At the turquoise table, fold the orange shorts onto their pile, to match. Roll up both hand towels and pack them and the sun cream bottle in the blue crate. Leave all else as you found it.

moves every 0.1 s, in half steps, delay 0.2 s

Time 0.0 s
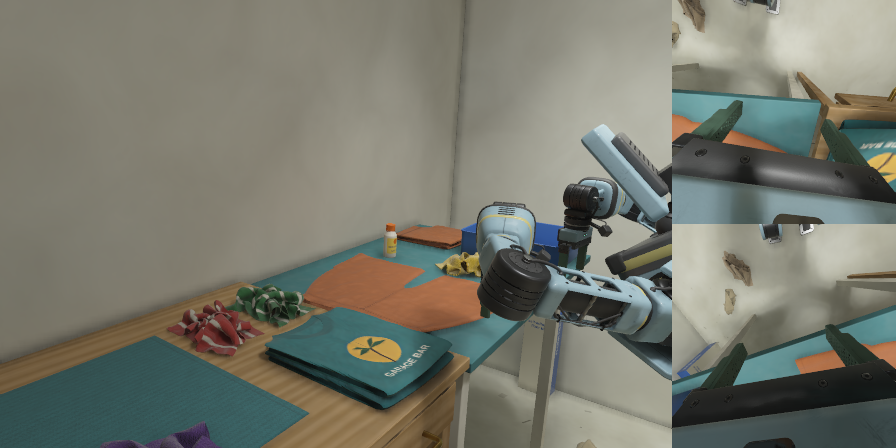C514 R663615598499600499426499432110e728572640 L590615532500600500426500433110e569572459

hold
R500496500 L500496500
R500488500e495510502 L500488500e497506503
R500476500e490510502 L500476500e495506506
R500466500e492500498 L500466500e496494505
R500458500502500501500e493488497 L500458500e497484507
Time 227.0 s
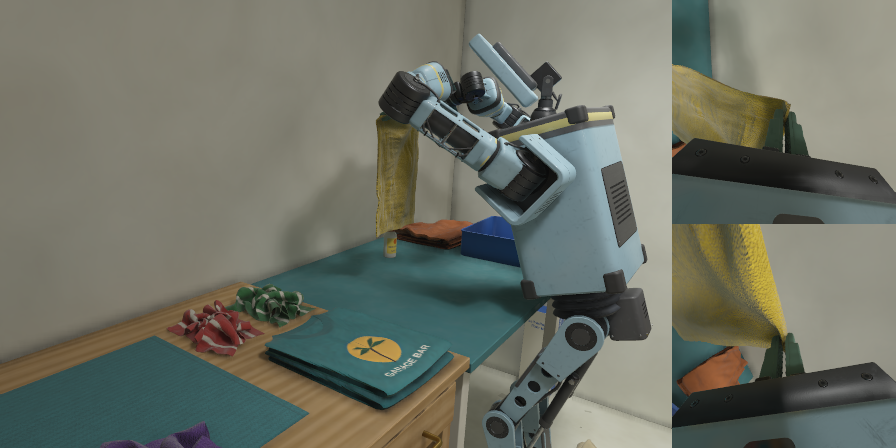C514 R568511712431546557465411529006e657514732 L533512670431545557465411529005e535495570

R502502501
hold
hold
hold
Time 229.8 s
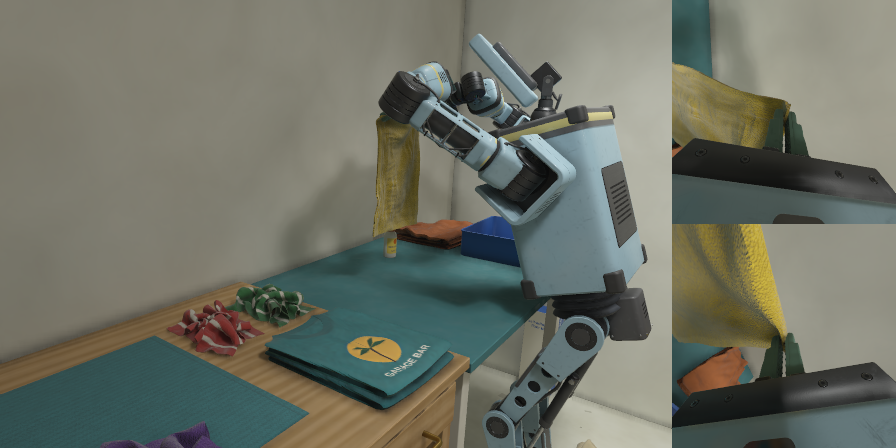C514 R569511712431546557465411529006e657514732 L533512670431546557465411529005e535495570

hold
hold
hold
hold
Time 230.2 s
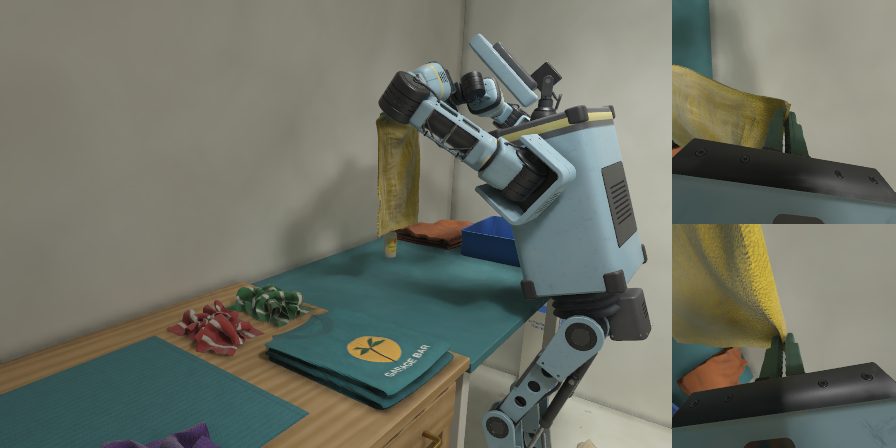C514 R569511712431546557465411529006e657514732 L533512670431546557465411529005e535495570

hold
hold
hold
hold
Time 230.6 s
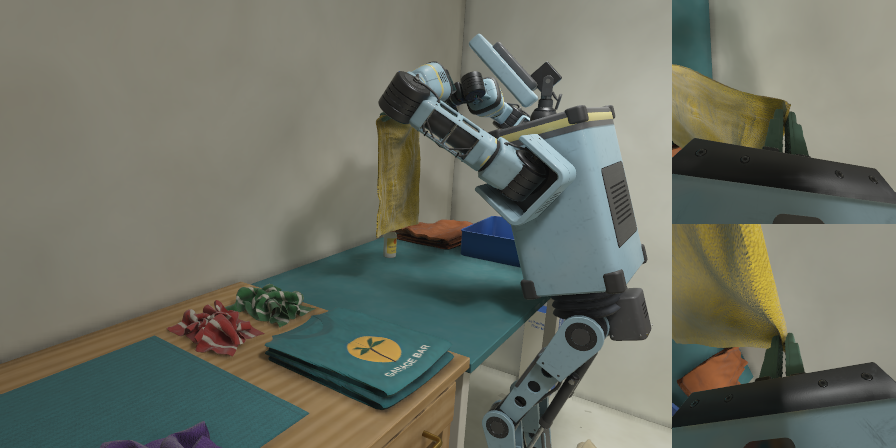C514 R569511712431546557465411529006e657514732 L533512670431546557465411529005e535495570

hold
hold
hold
hold
hold
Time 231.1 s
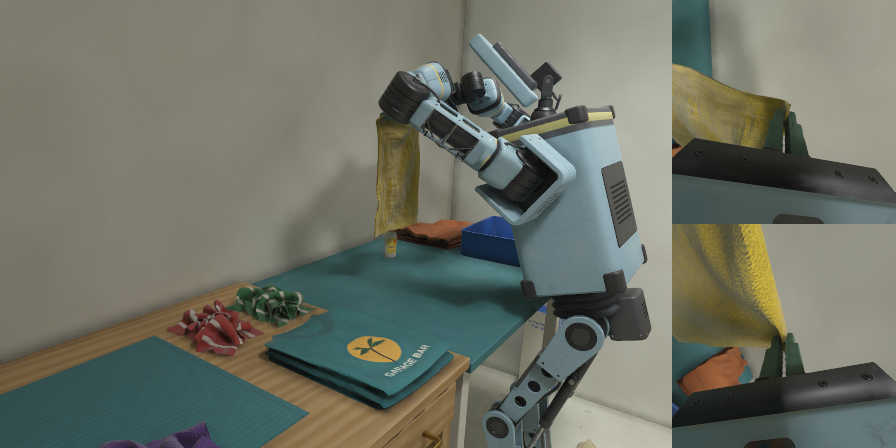C514 R569511712431546557465411529006e657514732 L533512670431546557465411529005e535495570

hold
hold
hold
hold
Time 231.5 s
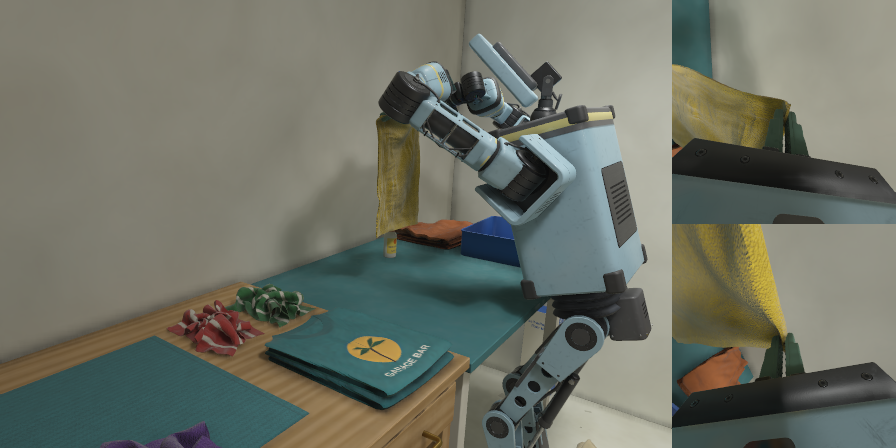C514 R569511712431546557465411529006e657514732 L533512670431546557465411529005e535495570

hold
B497502500
B492508500
B484516500
R500496491502500501500 B477522500
R501496489 B471528500
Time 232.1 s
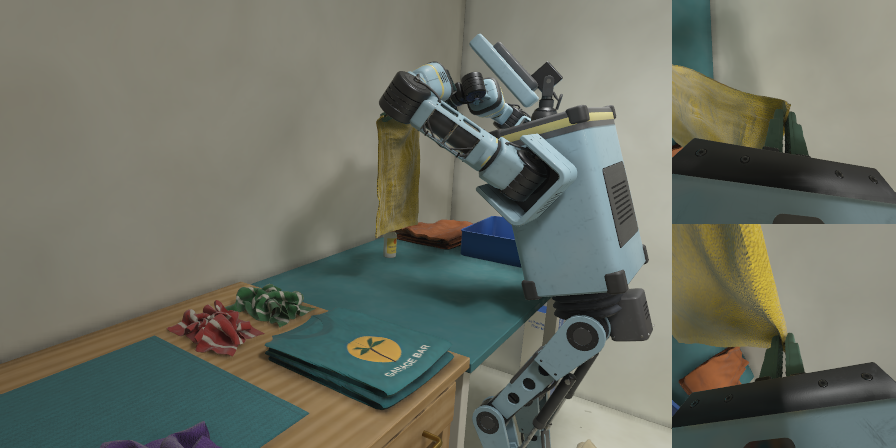C514 R569511711431546557465411529006e657514731 L533512668431546557465411530005e535495568

L501498494502500501500 B467531500
B465533500
L501500498 B465533500
B466533499
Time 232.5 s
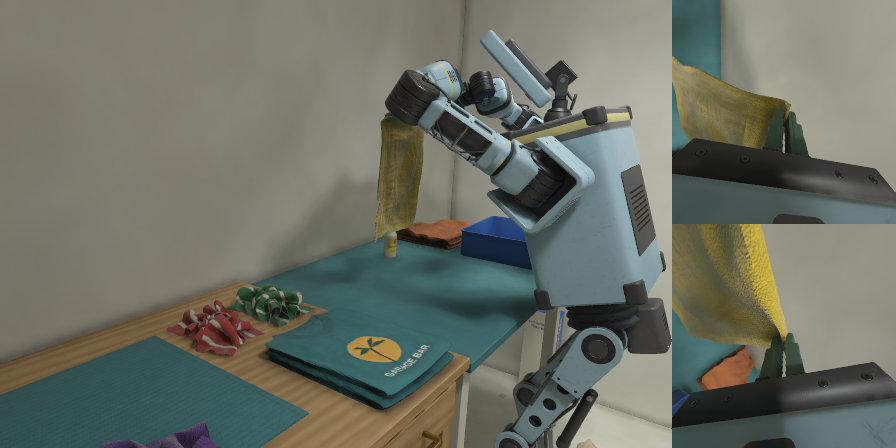C514 R571511692431545557465411529006e659514715 L535512649431545557465411529005e537495552

B469529499
B475524500
B481518501
B488511500
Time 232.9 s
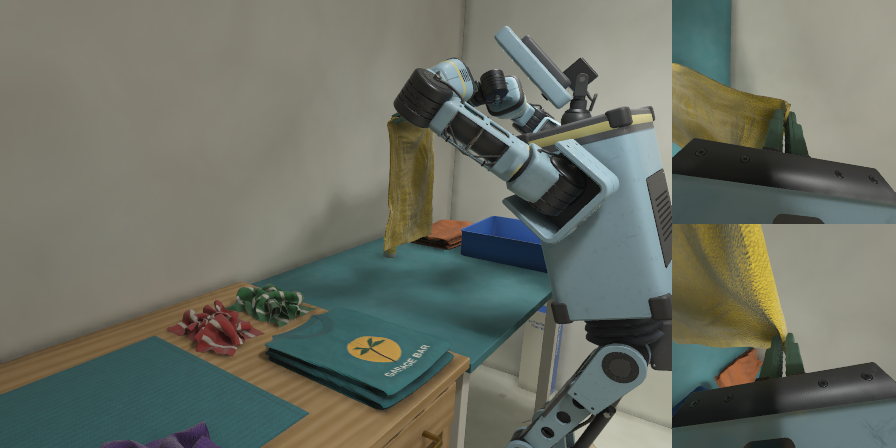C514 R574511672431545557465411528006e662514695 L538512629431545557465411529005e539496532

hold
hold
hold
hold
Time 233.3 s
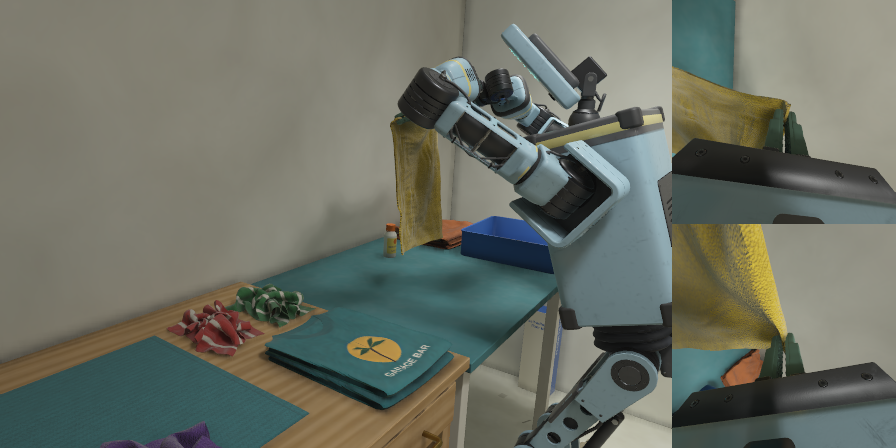C514 R574511666431545557465411529006e663514687 L539512623431545557465411529005e540496524

hold
hold
hold
hold
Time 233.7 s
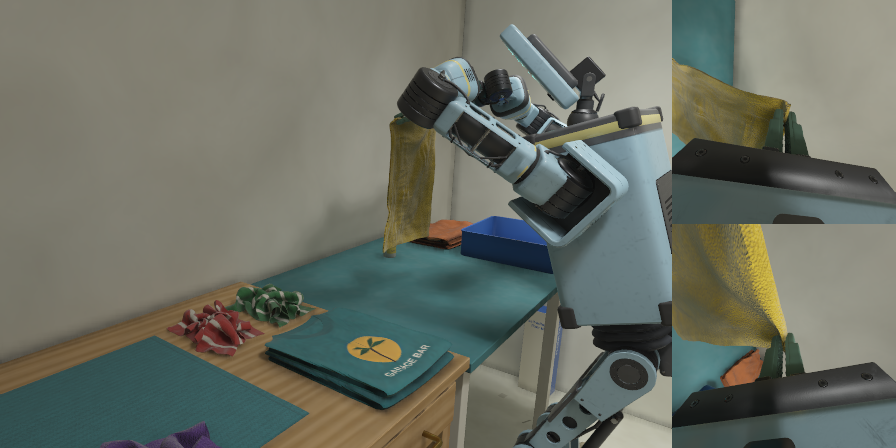C514 R574511667431545557465411529006e663514687 L538512624431545557465411529005e540495525

hold
hold
hold
hold
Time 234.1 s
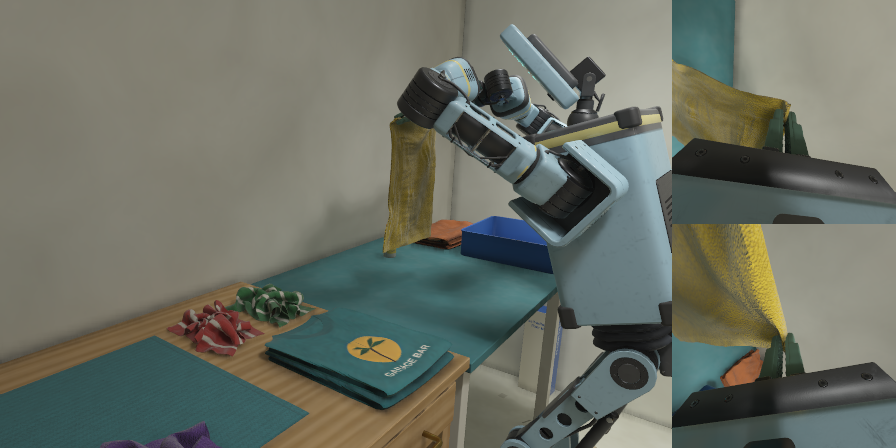C514 R574511667431545557465411529006e663514687 L538512624431545557465411529005e540496524

hold
R475506515 L475506515
R452512533502500501500 L453510531502500501500
R440518541 L440516541
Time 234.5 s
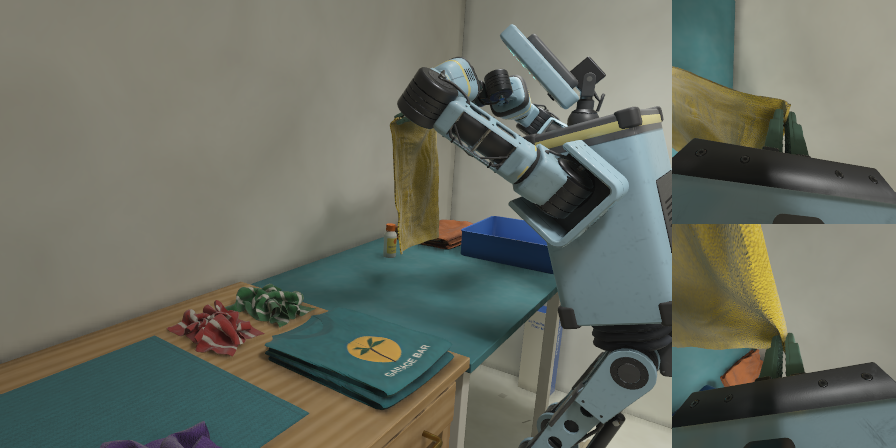C514 R574511667431545557465411529006e663514687 L538512625431545557465411529005e540496524

R441518541501500503500 L441518541501500503500
R445518539 L446516537e493516515
R448520538 L448516536503500503500e494516517
R448520536502500501500 L448520536e493520519
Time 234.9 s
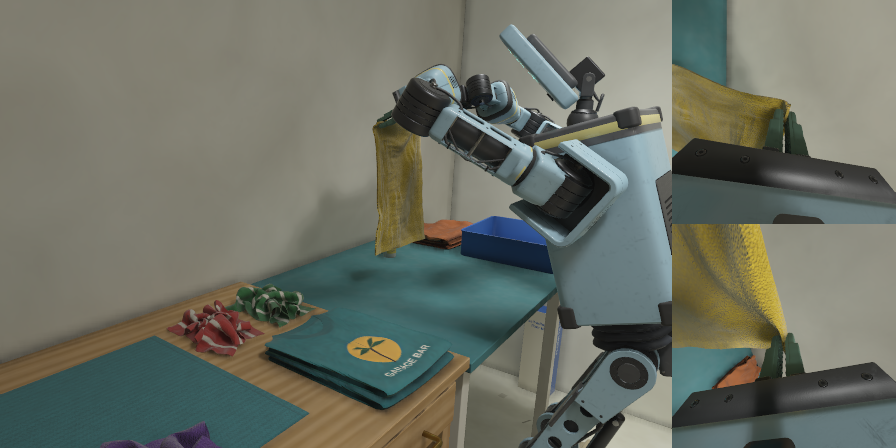C514 R560515677431544557466410528006e658518686 L524516634431544557466410529005e538501529

R448524538503500503500 L448524538e494520522
R448530538 L448528538502500501500
R450520537 L449520538503500503500
R450528537502500501500 L450528537
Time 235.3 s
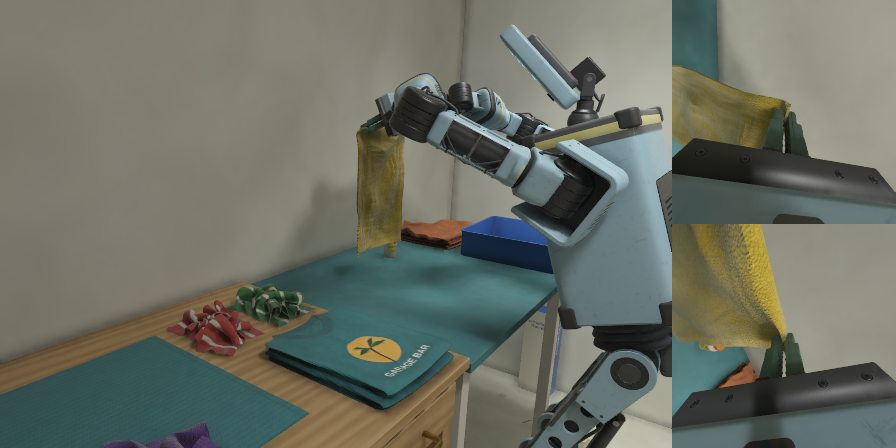C514 R550520684431543558467410527006e654521685 L514520641430543557467410528005e537504533

R452528537 L451526535
R452528537501500503500 L451526535504500502500
R454528538 L452530537
R451532539 L450532541e506520536
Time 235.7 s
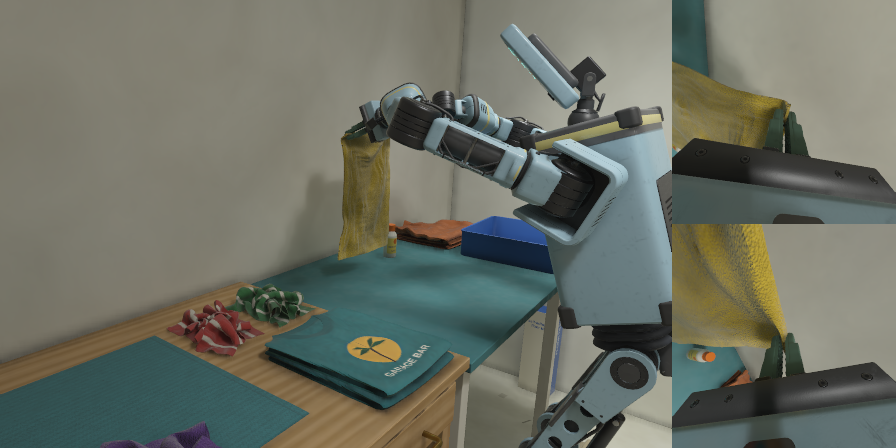C514 R538526692430542558468409527006e647526682 L502527649430542558468409527005e536510540

R448536542502500501500 L450534543
R449538545 L448536542
R452540542 L449542540
R461540533 L460540534
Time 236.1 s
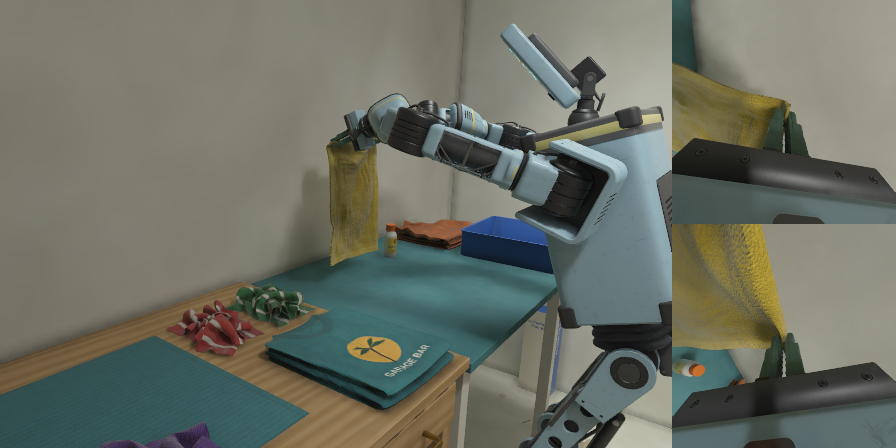C514 R528533700430541558468409526006e642528679 L493533657430541558468409526005e537514547

R475540521 L474540523
R492538507498500499500 L492536507498500499500
R507536494497500497500 L507536494497500497500
R517532486495500496500 L516532483497500497500
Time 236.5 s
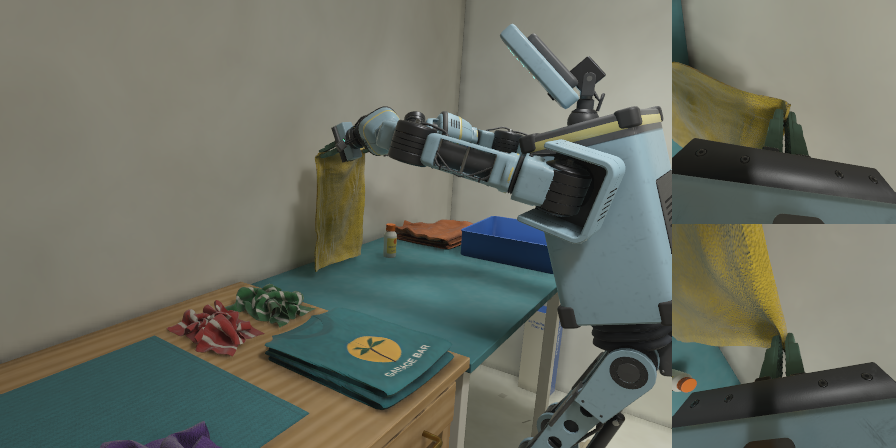C514 R521542706430541558468409526006e636532675 L485542663430541558468409526005e539521555

R524534482495500496500 L523534480495500496500
R525534479496500494500 L525534479494500493500e489498480
R528534478494500493500 L528534478494500493500e491494481
R532534473493500492500 L530532472494500493500e489498475
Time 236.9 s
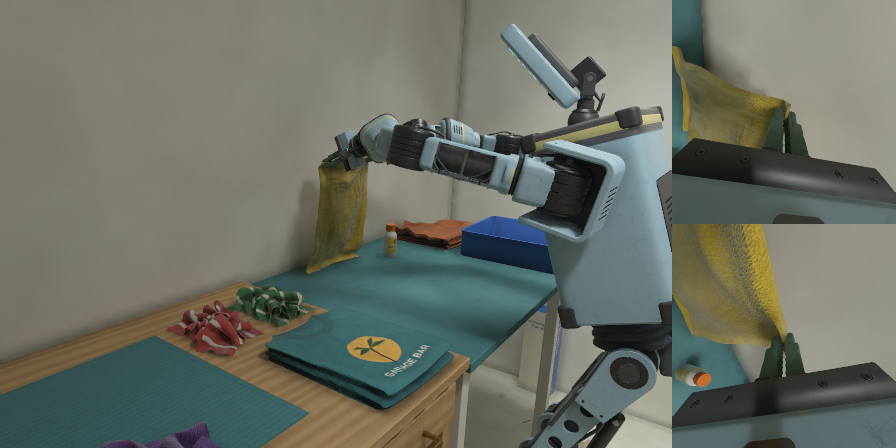C514 R525549703431545557465411529006e638536677 L489550660431545557465411529005e537523552

R535530472494500493500 L536530470494500493500
R536536470494500493500 L536536468493498492500
R536536470494500493500 L536536470494500493500
R537536471494500493500 L536536470494500493500
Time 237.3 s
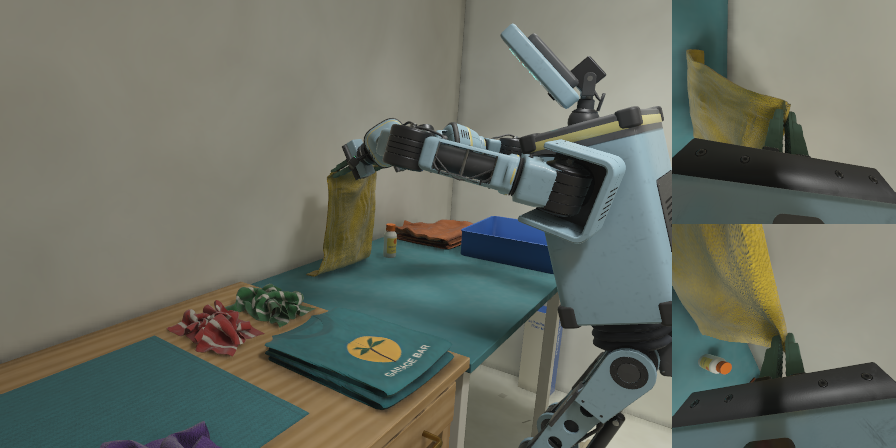C514 R532556697434551555461414532006e643538681 L496557654434551555461414533005e535523547

R536540468494500493500 L536540468494500493500
R538542469494502493500 L536542468494500493500
R539544467494500493500 L539546467494500493500
R538546469496500494500 L539546467494500495500e494506484
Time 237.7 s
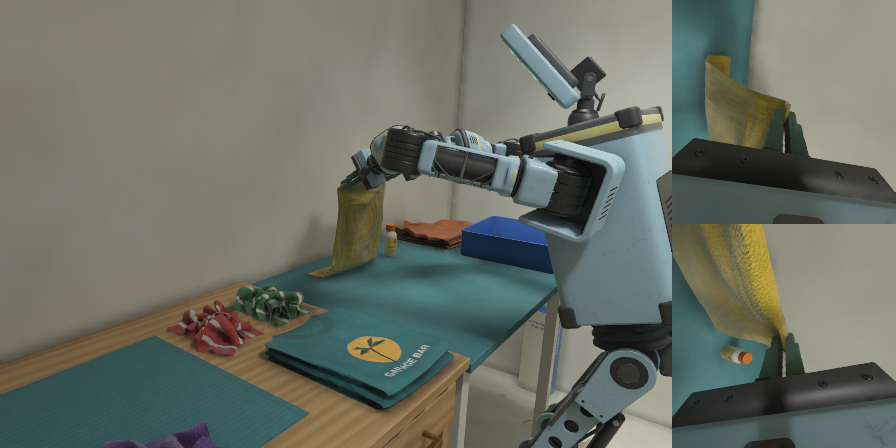C514 R540564691436556553457417536006e648542684 L504565648436556553457417536005e533525542

R539548467496500494500 L539548467494500495500
R539548467494500493500 L539548467494500493500
R540548466494500493500 L540550466494500493500
R540550466494500493500 L540550466496500494500
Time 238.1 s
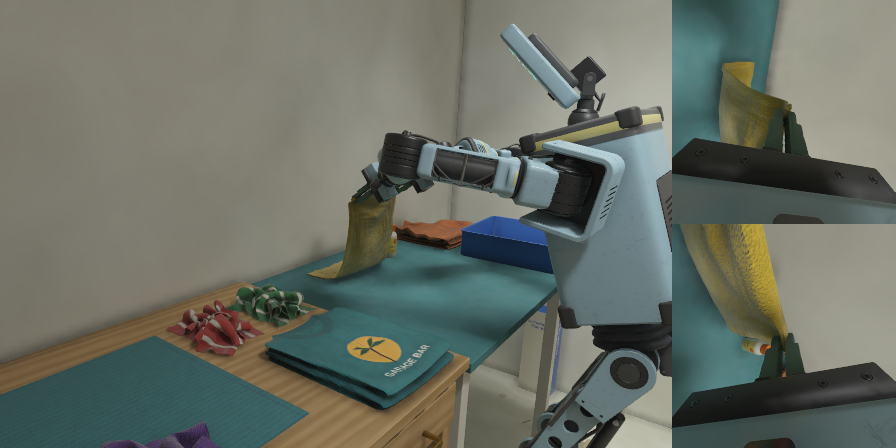C514 R548574684439561551453421539006e652546686 L513575641439561550453421539005e531527538

R539550467494500493500 L539550467496500494500
R539550467494502493500 L539550467494500493500e497512492
R541548468496502494500 L539548467494498495500
R539548467496500494500 L539546467494500495500
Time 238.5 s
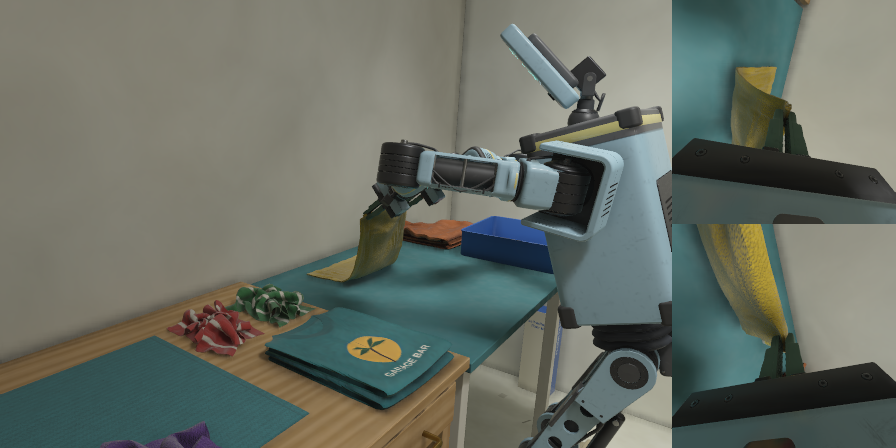C514 R557585676442566548449425542006e656551688 L521585634442565549450424541005e530532535

R539548467494500493500e514516504 L539548467494500493500
R539546467494500493500 L536546468494500493500
R538544469494500493500 L536546468494500493500
R536546468494500493500 L538546469493500492500
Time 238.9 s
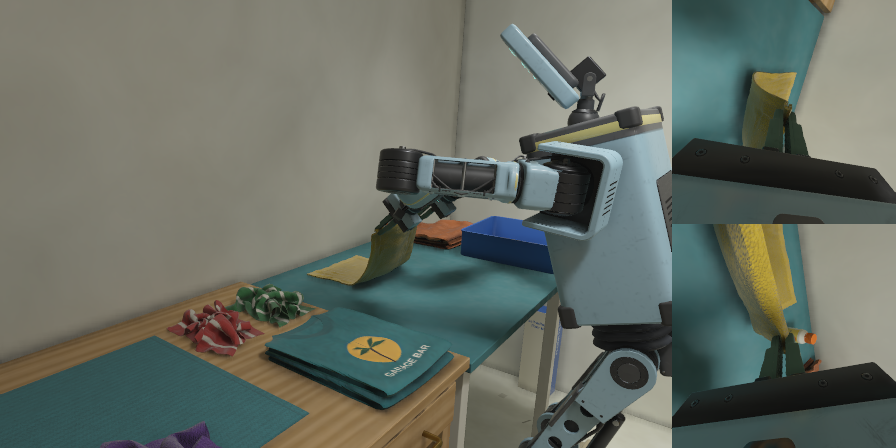C514 R565595669445570546446428545006e659555688 L530595626445570546446428544005e529535533

R536546468494500493500 L538546469493500492500
R536544470494500493500 L536546468494500493500e500516500
R537544471494500493500 L536544468494500493500
R538546469493500492500 L538544469493500492500
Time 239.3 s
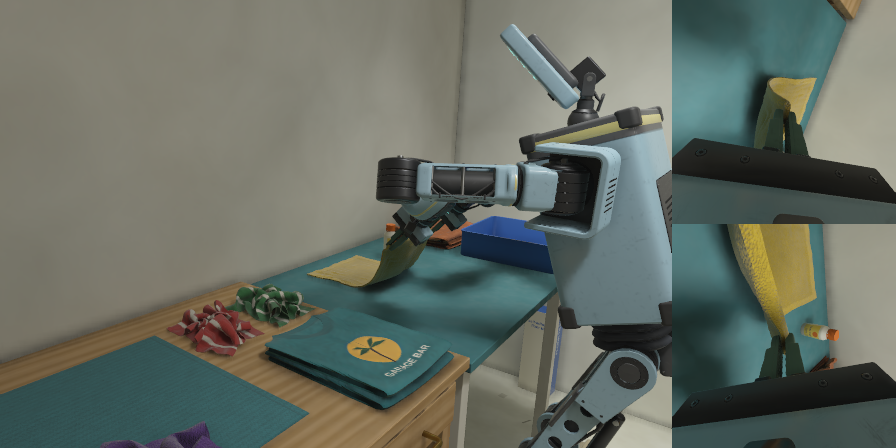C514 R575606662449575543442434548006e662561688 L539606619449575542442434548005e529541533

R538544469493500492500 L536544470493500492500
R536544470494500493500 L536544470494500493500
R536544470494500493500 L536544470494500493500
R536546468494500493500 L536544468494500493500
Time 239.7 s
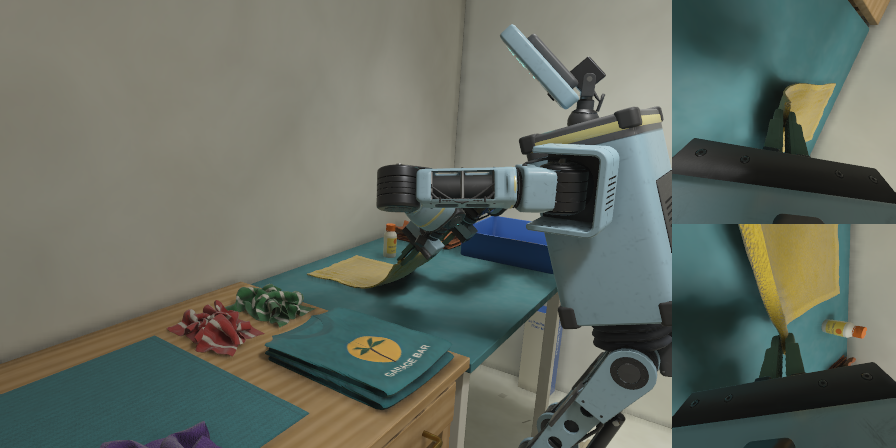C514 R582614656452579539439438550006e664565688 L546615613453579539439439550005e529544533

R536546468495500491500 L536544468494500493500
R536546468492500490500 L538546469492500490500e503522503
R538546469489500486500e506514496 L538548469487500485500e505518504
R540546470488500483500 L538546469486500483500e504520502
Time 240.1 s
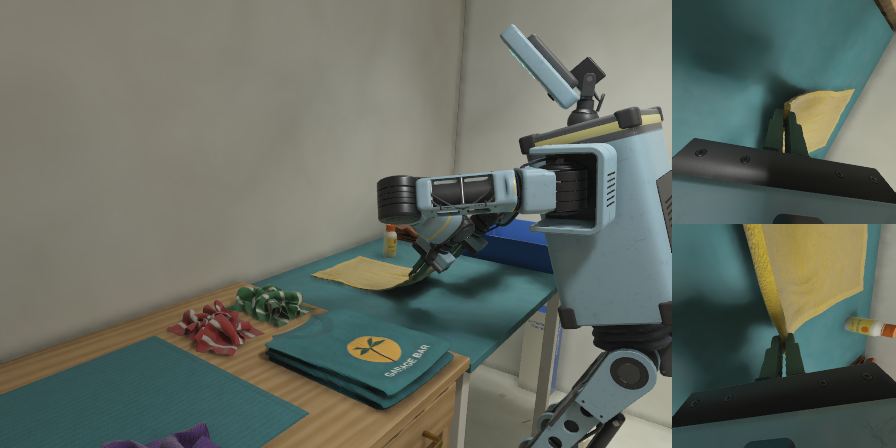C514 R590624649457583536436444553006e666570686 L554624606457583536436444553005e529550532

R536542470487500485500 L535542472487500485500e504520500
R522528481491500491500 L522528481e502514501
R507508494497500497500 L508508493497500497500
hold
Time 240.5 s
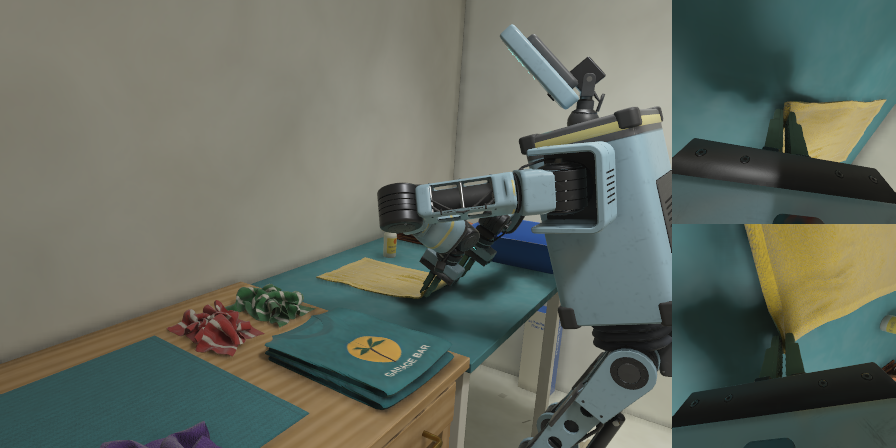C514 R597633643466590528431456557006e668574685 L562634600466590528431456557005e530555533

hold
hold
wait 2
R500502500493500492500 L500502500494500493500
R501502498487500485500 L503502499488500483500
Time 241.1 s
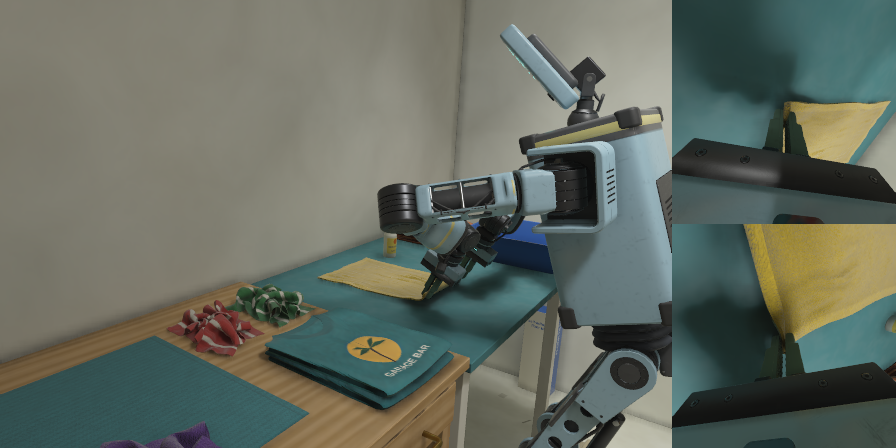C514 R598633643467590528430457557006e667575685 L562634600467590527431457558005e530555533

R503502499484502482500 L503502499485500480500
R503502499484500482500 L503502499484500482500
R501502498484500482500 L501504498484500482500
R501502498484500482500 L500502500485500480500
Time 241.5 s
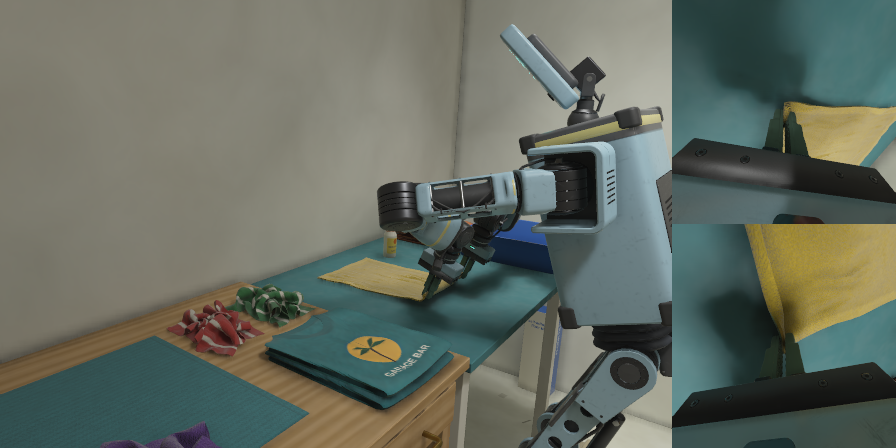C514 R598634642475595521427468561006e667573685 L563634600475595521427467560005e530554532

R501502498484500482500 L501502498485500480500
R503502499484500482500 L503502499484500482500
R503502499484500482500 L503502499484500482500
R501502498485500480500 L501502498484500482500
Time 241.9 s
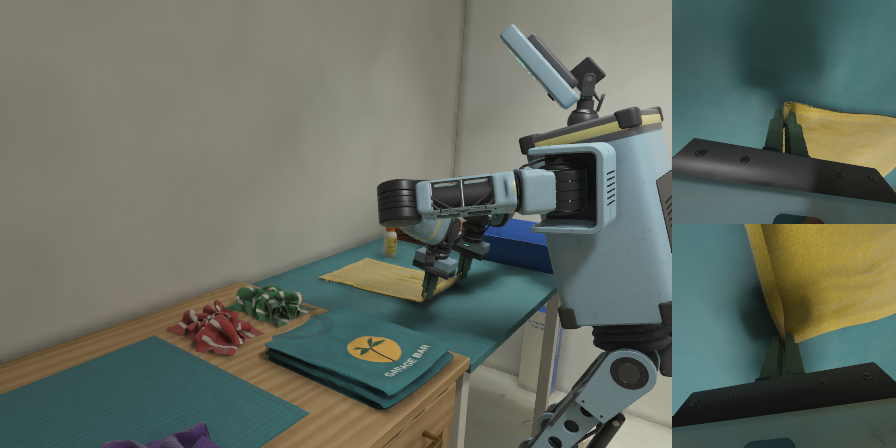C514 R598634642488599510424485563006e665572685 L563635599489599510424485563005e530552533

R501502498483500479490 L501504498483500479500
R501502498483500479500 L501502498481500478500e504500515
R500502500481500478500 L501502498481500478500
R503502499481500478500 L500502500481500478500
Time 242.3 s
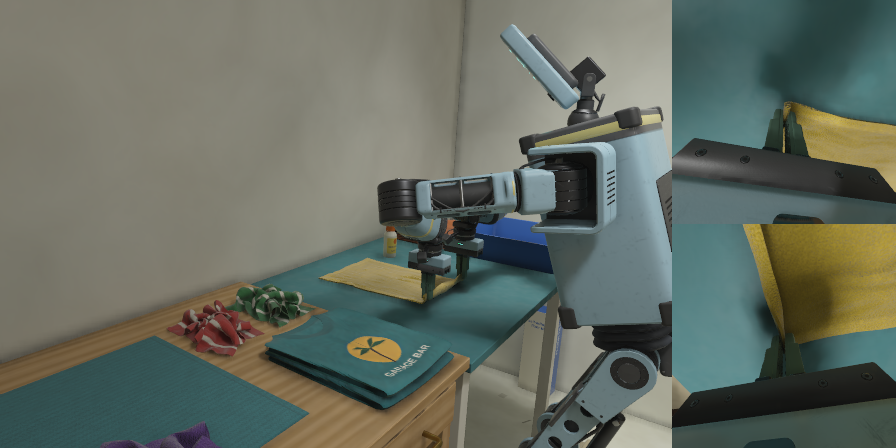C514 R598635642503600498423504564006e662572684 L563636599503600498423503564005e530553535

R503502499481500478500 L503502499481500478500
R501500498481500478500 L502500501483500479500
R500500500481500478500 L500500500481500478500
R500502500481500478500 L500502500481500478500
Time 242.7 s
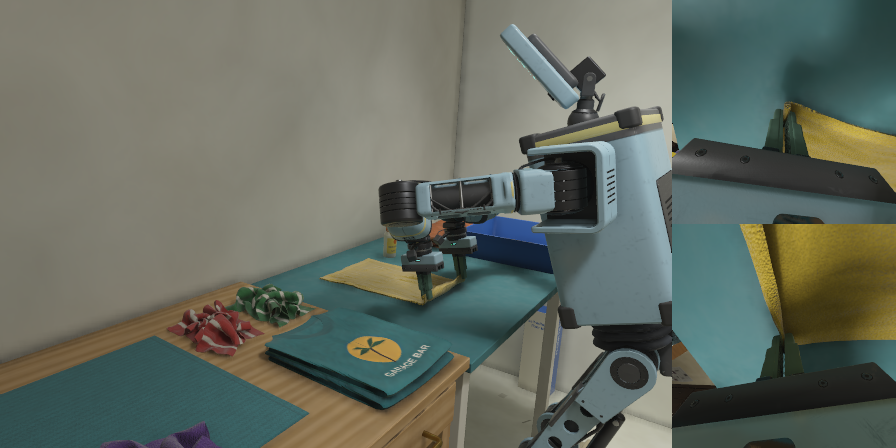C514 R599635642519597485425524562005e658572682 L563636599519597484425524562005e531554538

R500502500481500478500 L500500500481500478500
R500500500481500478500 L500502500481500478500
R499500502483500479500 L499500502483500479500
R497500501483500479500 L497500501483500479500
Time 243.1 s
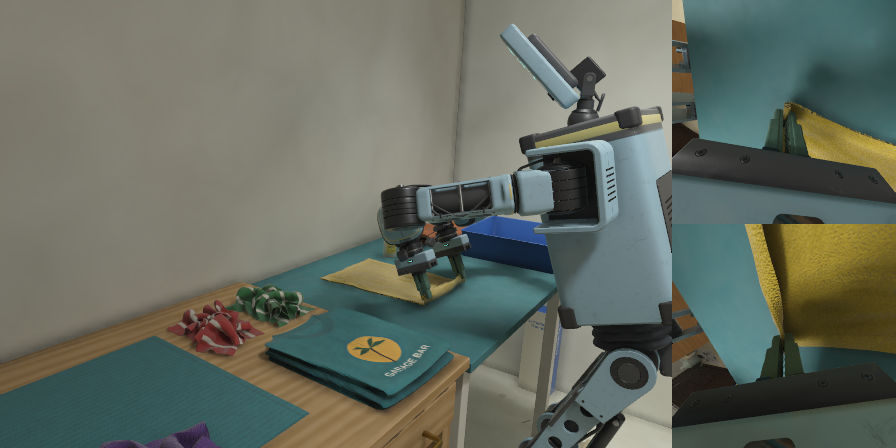C514 R599636642534590472431544557005e653574679 L563636599534590472431544557005e534558543

R498500499481500478500 L497500501481500478500e519516535
R497500501481500478500e463498474 L497502501481500478500
R498502504482500476500e460488473 L497502503481500478500
R497500503483500479500 L497500503481500478500
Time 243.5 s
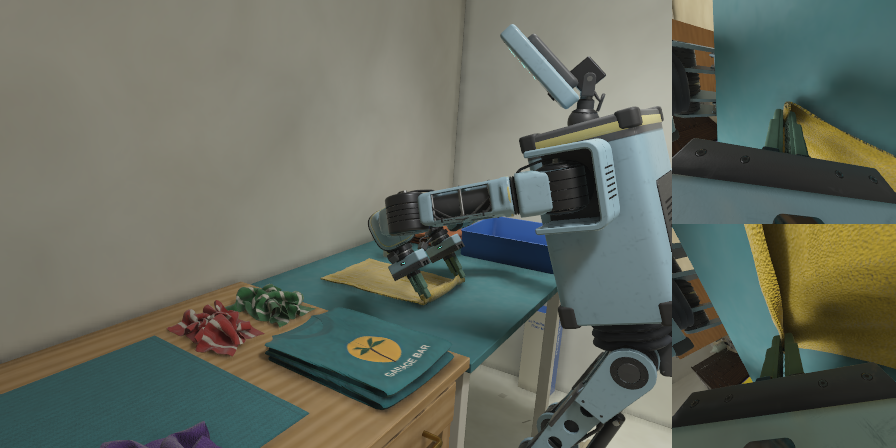C514 R598636642549577459441564549005e645575673 L563636599549577459440564549005e539563551

R497500503483500479500e454494461 L497502503481500478500
R497498503483500479500 L497500503483502479500
R497498503491500487500
L500500500497500497500
